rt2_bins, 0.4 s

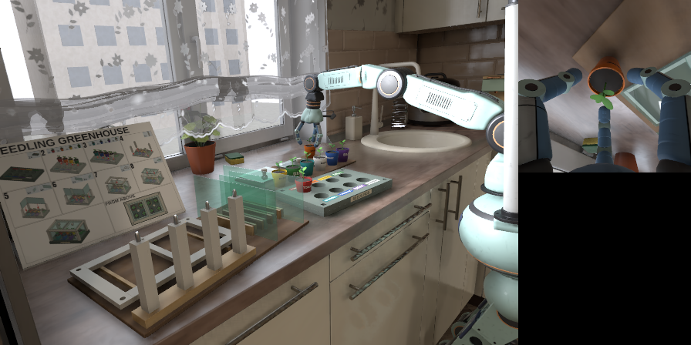R 721 -3 78, 15 0 -99, -31 95 -5, 64, tips 0 -40 147, 35 20 147, -35 20 147. Base. Camera -251 1159 397, 72 -63 -28, -67 -74 -7

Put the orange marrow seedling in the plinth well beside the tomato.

0 128 128 113 128 128 128 140 128 128 128 128 128 128 128 128 128 128 128 128
